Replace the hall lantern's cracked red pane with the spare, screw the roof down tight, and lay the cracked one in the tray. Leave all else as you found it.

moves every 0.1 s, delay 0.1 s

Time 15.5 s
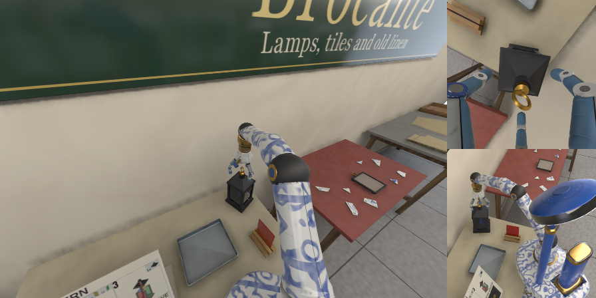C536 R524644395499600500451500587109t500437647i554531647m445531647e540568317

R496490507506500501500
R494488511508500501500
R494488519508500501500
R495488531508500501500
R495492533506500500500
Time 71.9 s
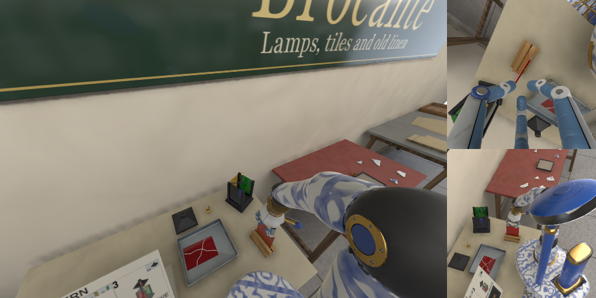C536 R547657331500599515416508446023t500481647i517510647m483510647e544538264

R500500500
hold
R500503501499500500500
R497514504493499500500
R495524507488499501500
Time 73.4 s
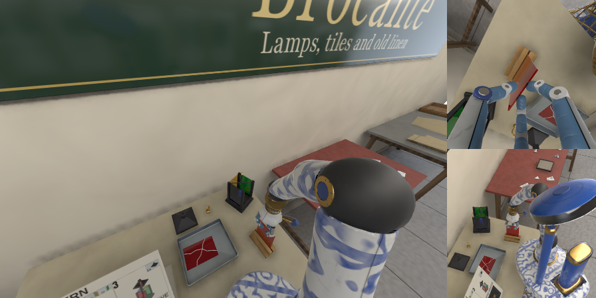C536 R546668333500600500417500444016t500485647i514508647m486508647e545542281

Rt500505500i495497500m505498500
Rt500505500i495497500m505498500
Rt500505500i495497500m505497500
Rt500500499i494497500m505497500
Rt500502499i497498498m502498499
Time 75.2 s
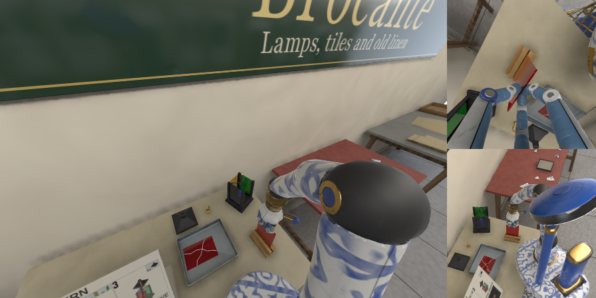C536 R546661333500600501417500444000t500491646i506504646m494505645e544540274

R501465500
R500468500
R499480501
hold
hold
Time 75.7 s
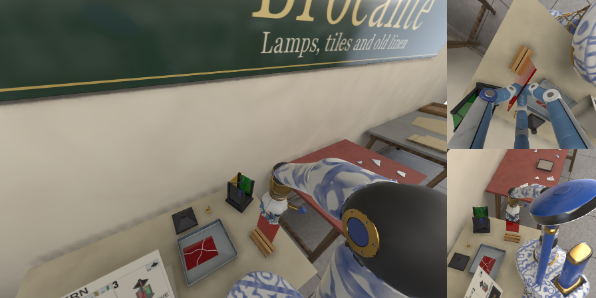C536 R546647333500600501417501444000t500491646i506504646m494504645e543538266

Ri489488491m511490492
R500498501500501500500
R498493511500506500500
R495487522500511500500
R493484527500515499500
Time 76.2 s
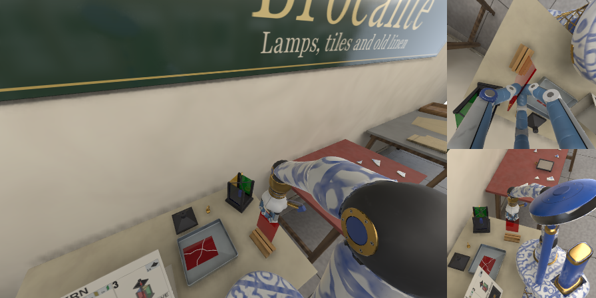C536 R546645337500600500414500449000t500490646i506504646m494504645e543539269

R493484527500517499500
R493485525501518499500
R494486524501518499500
R494486522501518499500
R494486521501518499500
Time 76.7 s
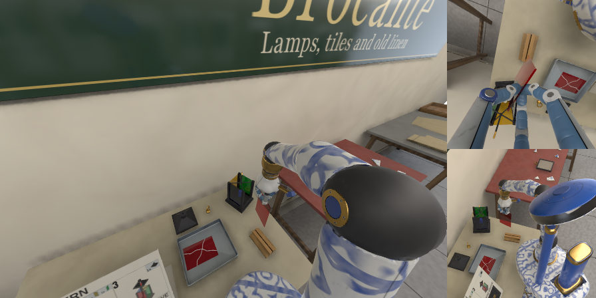C536 R542636350502600500402502479000t500490646i506504646m494504645e543541277

R495487520501518499500t500514492i490487491m510489492
R495487520501518499500
R495487520502519499500
R495487520502518500500
R495488520501518500500
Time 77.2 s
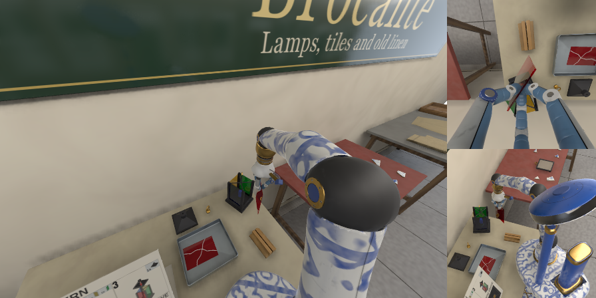C536 R539629362504600501401504515000t500490646i506504646m494504645e541543284

R495488521501518499500
R494488522502518499500
R494487523502518499500
R493487525502518499500
R493489527502517499500t500515492i491487492m509490493
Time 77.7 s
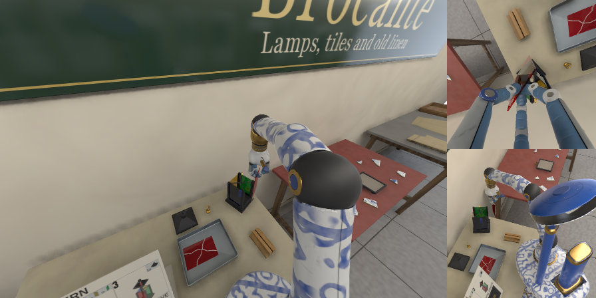C536 R536622374506600501412505548000t500490646i506504646m494504645e538549294

R493492527502515499500
R493495525502512500500
R496500518501508500500
R498504509501504500500
R499505503
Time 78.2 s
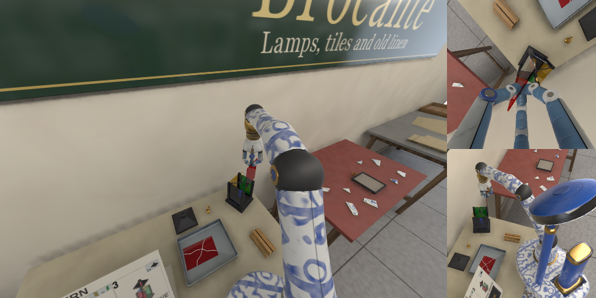C536 R532619385507600502425504566000t500490647i506503646m494504645e536555303

R500504500
R500504500
R500504500
R500504500
R500504500
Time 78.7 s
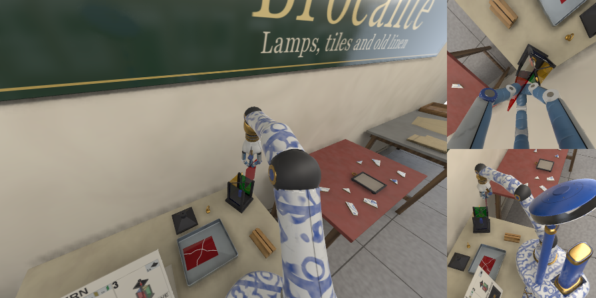C536 R532622386507600502426504567000t500490647i506503646m494504645e536556304

R500504500t500516491i492487493m508489494
R500503499
R500502499
hold
hold
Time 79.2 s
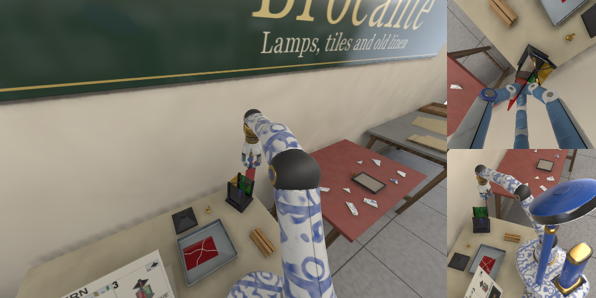C536 R532624386507600502426504567000t500490647i506503646m494504646e536556304

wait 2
R499500500
R499501501
R499501501
hold
R499500499
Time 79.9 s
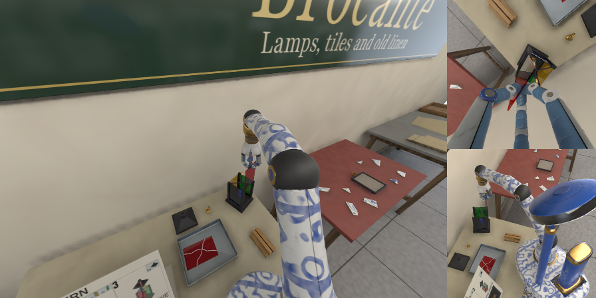C536 R532625387507600502426504567000t500490647i506503646m494504646e536556304

R500501499
R500502500
R500502500
R500502500i492488493m507488493
R500502499
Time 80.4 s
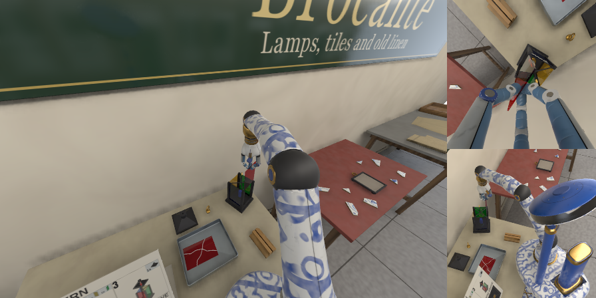C536 R531626387507600503426503567000t500490647i506503646m494504646e536556304

R499502498
R499502498499500501500
R500502500498500502500
R502502502497500502500
R503502503497500502500
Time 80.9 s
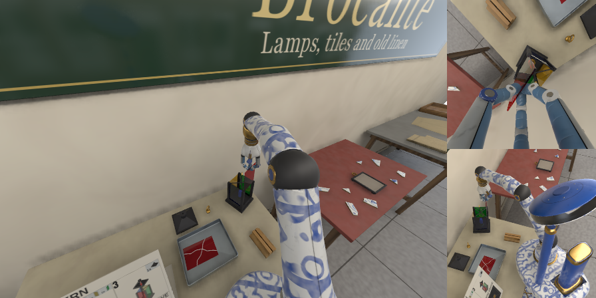C536 R531627386506600501426503567000t500490647i506503646m493503646e536557305

R503501503498500502500
R504502503498500502500
hold
R501503502
hold
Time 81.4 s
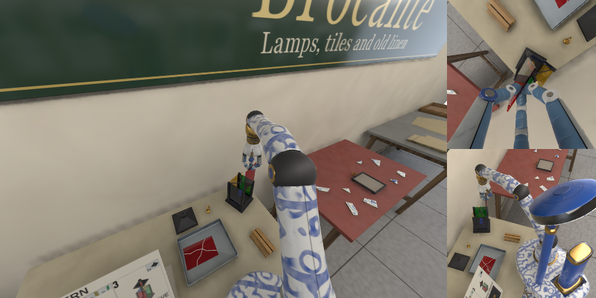C536 R533627388502600497425504567000t500490647i506503646m494503646e537560309

hold
R501499501
R501496500
R498492498503500497500
R496489495505500495500
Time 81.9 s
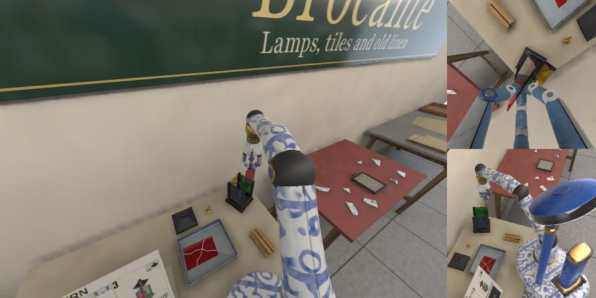C536 R533627387503600497426504567000t500490647i506503646m494503646e537559307

R497492496504500497500t500517490
hold
hold
hold
hold
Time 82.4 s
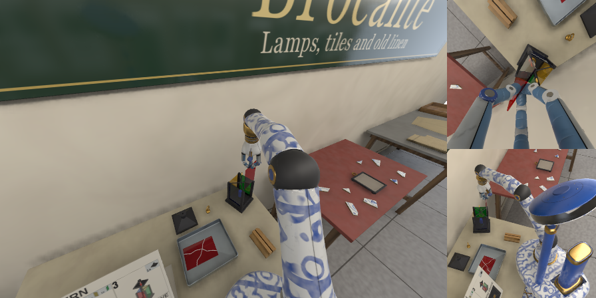C536 R532624387507600502426504567000t500490647i506503646m494503646e536556304

hold
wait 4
R499500499
R499501499
hold
R500501500
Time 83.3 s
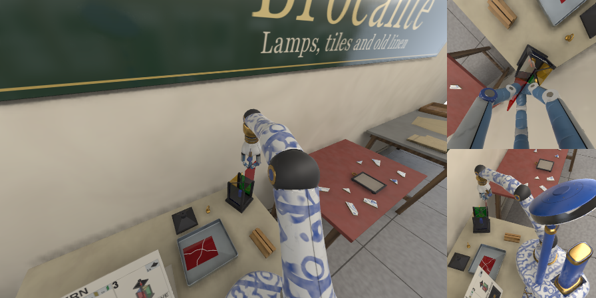C536 R531624386507600502426504567000t500490647i506503646m494503646e536556305

R500502500
R500502500
R500502500
R500502500
R500502500
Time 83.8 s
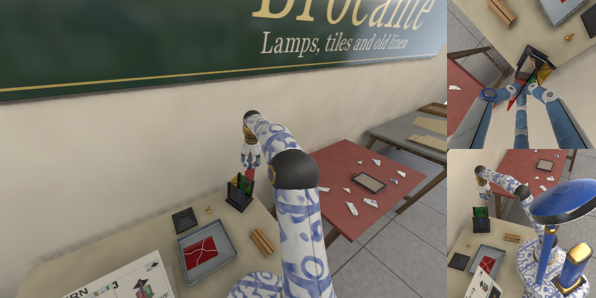C536 R531626386507600502426504567000t500490647i506503646m494503646e536556305

R499502499
R499502498
R499501498499499500500
R500501500498499501500
R501502502498500502500
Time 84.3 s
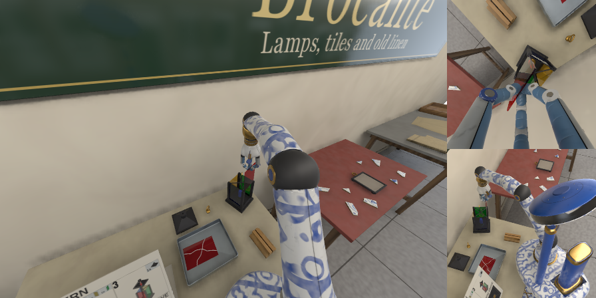C536 R531627386506600501425504566000t500490647i506503646m494503646e536557305

R503502503498500503500
R503502503498500502500
R503502503498500502500m506489494
R502500503
hold
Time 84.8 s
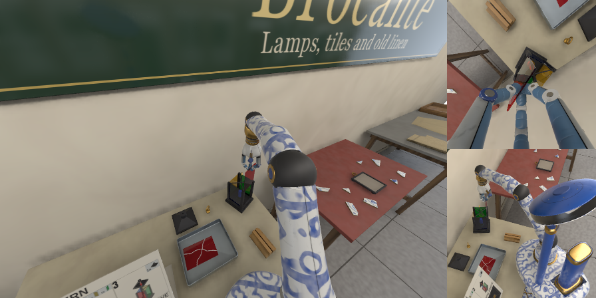C536 R532628388502600497425504566000t500490647i506503646m493503646e537560308

hold
R500500499
hold
hold
R500509500
R501519500500499501500
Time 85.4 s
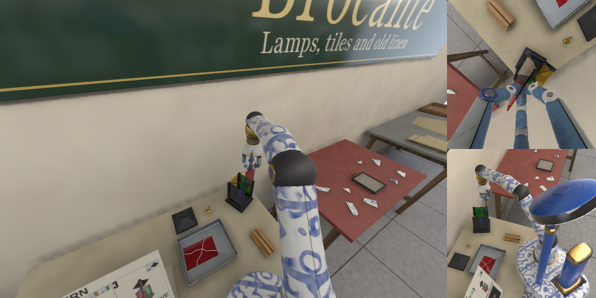C536 R532629388502600498425503566000t500490647i506503646m493503646e537559308

R501525500501499501500
R502527500502500502500
R502528500502500502500
R502528500
R500527500501500501500
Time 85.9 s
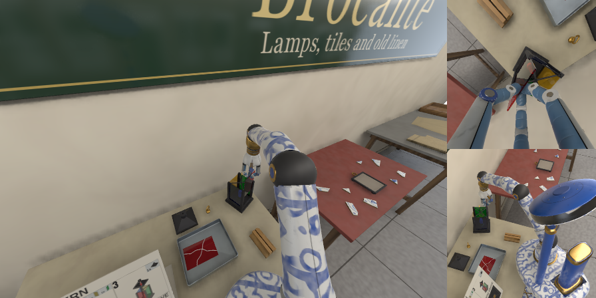C536 R533644388500600499424500565000t500490647i506503646m493503646e538561310

R500527500
R500528500e496507506
R500527500
R500522499
R501516499
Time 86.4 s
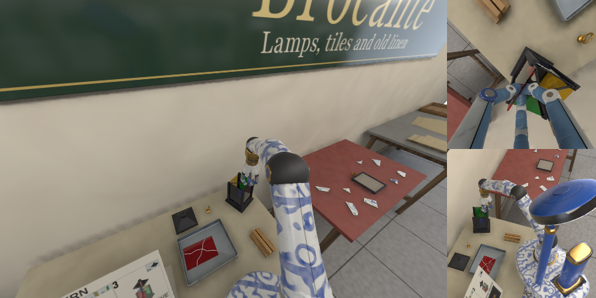C536 R533660388499600500424500565000t500490647i506503646m493504646e538565314

R501513500
R501510500
R501505499
R500501499
hold
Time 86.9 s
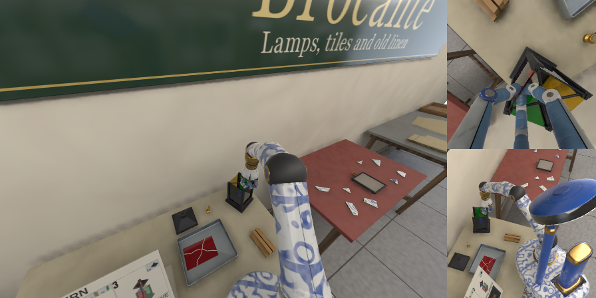C536 R533664388499600500424499565000t500490646i506504646m493504646e538566315

hold
R501500500500498500500t500513493i493492495m506493496
Rt500505498i498497499m502497499
Rt500499500i501500500m499500500
R500497499500501500500t500498500i501500500m499500500
R500483499501501500500i502500499m498500499
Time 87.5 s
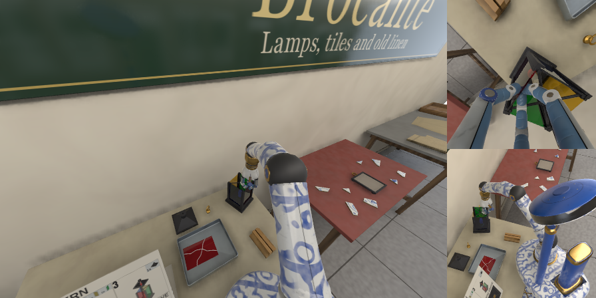C536 R533664388499600500423499564002t500489647i507505647m493505646e538566315

R499467499502501500500t500498499i502500499m498500499
R494456497505500500500t500495499i507503499m494502499
R486452495509498501500t500489500i511506500m490506500
R475457491511497502500t500485501i515508501m486508501
R464466487512498502500t500485501i515508501m485509501
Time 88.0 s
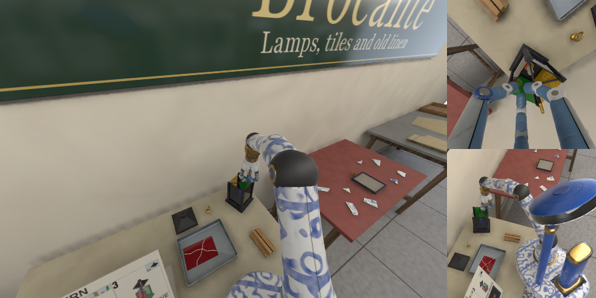C536 R529644386498599511423492563020t500480646i515509646m485508645e537554301

R456482485512498503500
R452497483512497504500
R453510483511496505500
R453517483509496505500i501501500
R455523484505497505500
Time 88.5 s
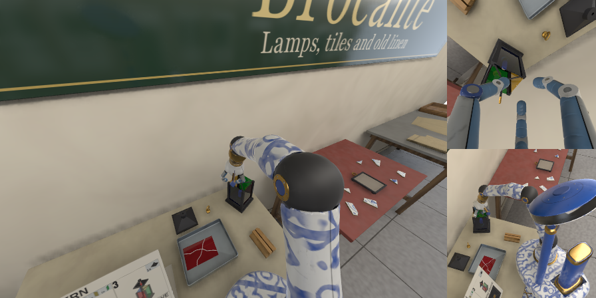C536 R507640379491595530421475556047t500468647i527515647m473516646e532546289

R457526485501496504500
R458529486500496503500
R458530487499496504500
R459531486499496504500
R460532487499496504500
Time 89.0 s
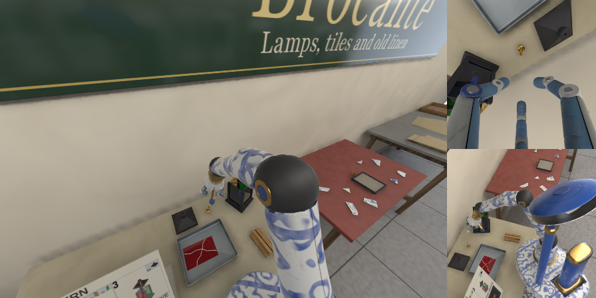C536 R482654371482593533420467550048t500468647i528516647m472516646e525549292

R460531486499496504500
R459531486499497504500
R459530486499497503500
R459529487
R462525488500498501500
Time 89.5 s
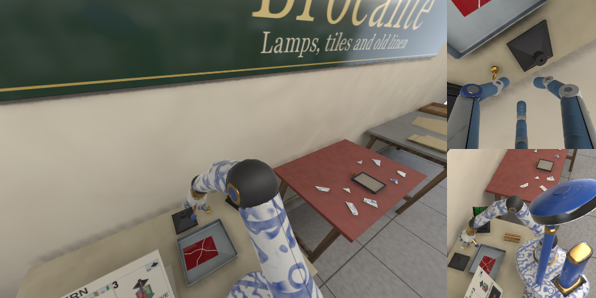C536 R457673362475592529419463545048t500468647i528516647m472516646e509560299

R468519489
R482510493
R495503498
hold
hold
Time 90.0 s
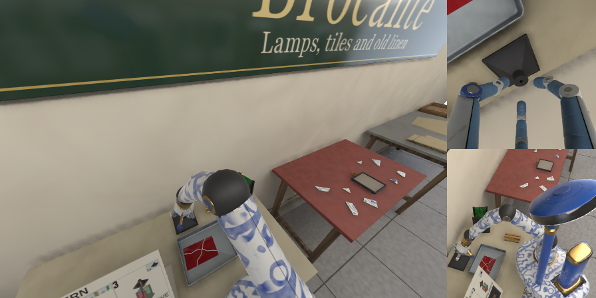C536 R446680358474592529418463544048t500468647i528516647m472516646e502564299

hold
hold
hold
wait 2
R497504504495500496500
R495509507490500491500
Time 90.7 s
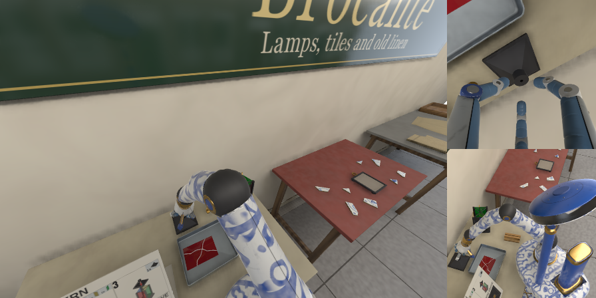C536 R446680359474592528418464544048t500468647i528516647m472516646e502564299

R494512508488500489500e483525512
R494511507488500489500e483529512
R495511505489500490500
R497512503489500491500
R499511502492500493500
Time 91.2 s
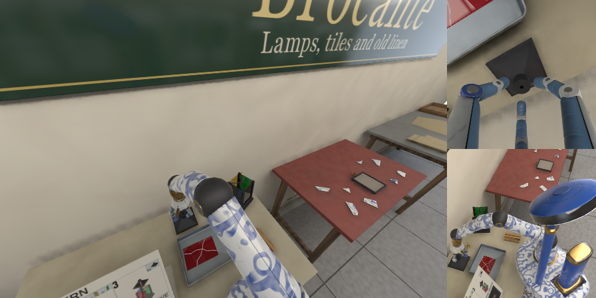C536 R444687362495600504413493549048t500468647i528516647m472516646e493582307

R500510501495500495500
R500506500
hold
hold
hold
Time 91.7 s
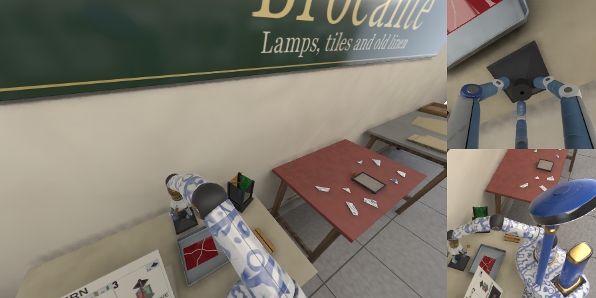C536 R444690362499600500413499550048t500468647i528516647m472516646e491587309

Rt500504500i497498500m502499500
Rt500506499i495497499m504498500
Rt500506500i495497500
Rt500506500i495497500m504498500
Rt500505500i496498500m504498500
Rt500506500i495497500m504498500
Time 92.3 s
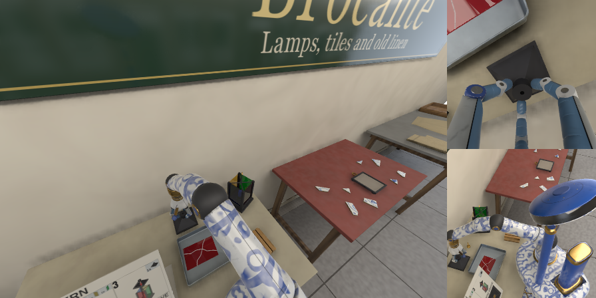C536 R444690362499600500413499550036t500476647i522513647m477514646e491587309

Rt500505500i499500500m504498500
Rt500500499m504497500
Ri500500499m504497500
R500500500t500500499m501499500
Rt500508498i491495497m506497497
Rt500513496i486491494m511494494
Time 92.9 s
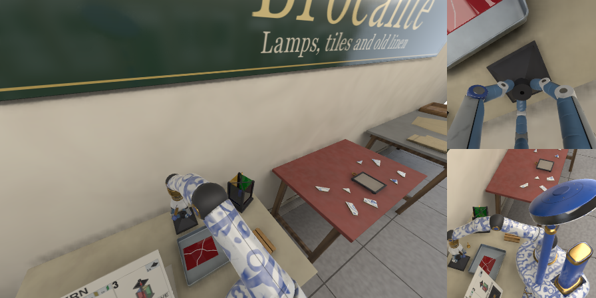C536 R444690362499600500413499550030t500478646i521513647m481511647e491587309

Rt500513495i485491493m513493493
R500497500
R501494501m512492494
R504485502t500512495i485491493m513492493
R509475504500499500500t500514494i483490492m515491492
R520468508500498500500t500515493i481489490m517490490
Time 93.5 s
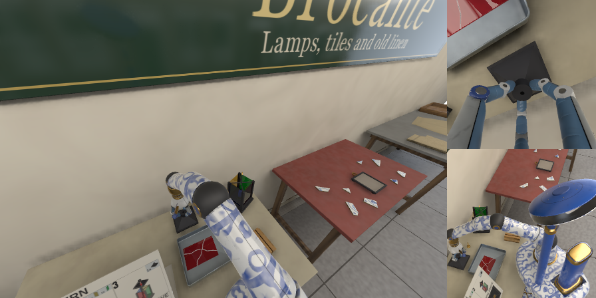C536 R445686362499600500413499549028t500480646i520512646m482511646e492585309

R530466512500497500500t500516493i481488490m518489490
R535464513500496500500
R535463514500496500500
R534463514499495499500
R534463514499495499500
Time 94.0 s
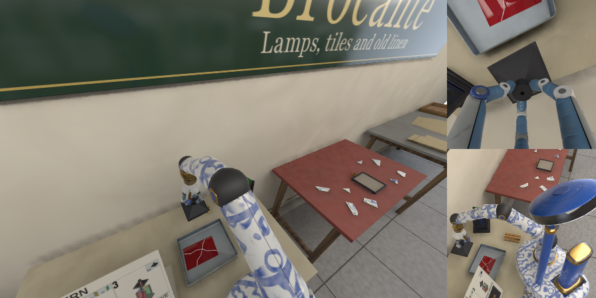C536 R463666370499600500409499542027t500480646i520512646m482511646e506571308

R534462514500495500500
R534462514500494500500
R534462514500494499500
R534462514500495499500
R534463514499494500500
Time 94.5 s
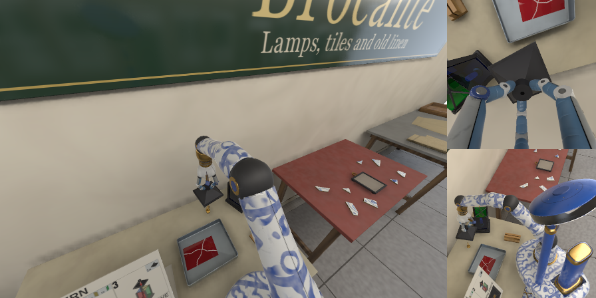C536 R482645378499600500405499533027t500480646i520512646m482511646e518563307

R534464514499494500500
R535464515500495500500
R536465514500495500500
R538468515500495499500
R539470516500495499500
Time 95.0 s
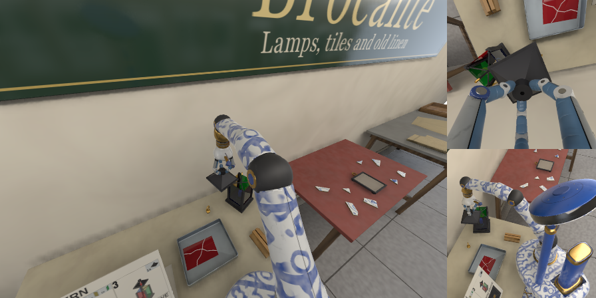C536 R499628385499600500403499523027t500480646i520512646m482511646e525561308

R541475517500495500500
R543483517500496500500
R539500516500497500500
R531516513500497500500
R517526507
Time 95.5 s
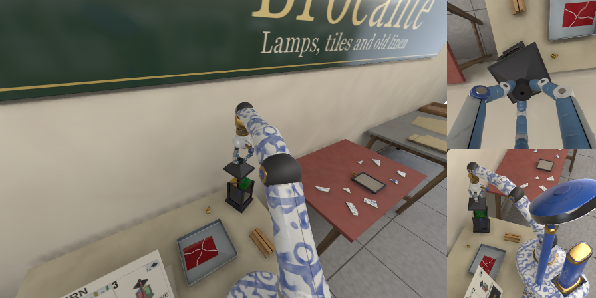C536 R523623395499600500401499515027t500480646i520512646m482511646e536567315

R506528501
R500526499
R500522499
R500513499
Rt500515493i481489490m518488489
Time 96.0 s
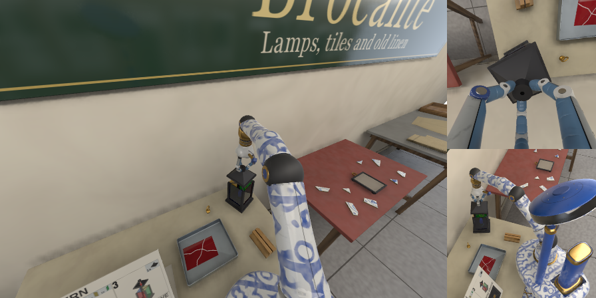C536 R524636396499600499401499515027t500480646i520512646m482511646e537567316

hold
hold
R501501500500499499500
R501503500500498498500
R500503499
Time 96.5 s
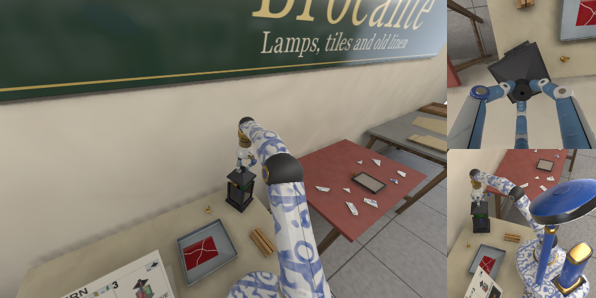C536 R524637396500600500401500514027t500480646i520512646m482511646e536567316

R500503499
R500503499
R500504500
R500505500
R500508500
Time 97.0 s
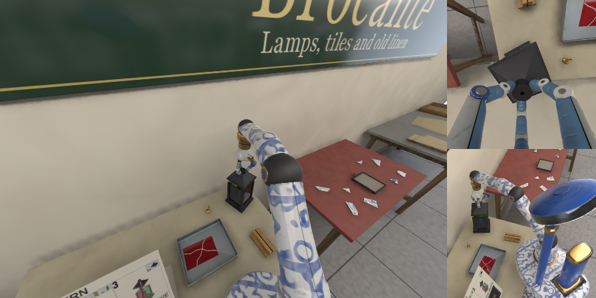C536 R524640396501600500401501513027t500480646i520512646m482511646e536568316

R500509500
R500509499
R501505499
hold
R500502500
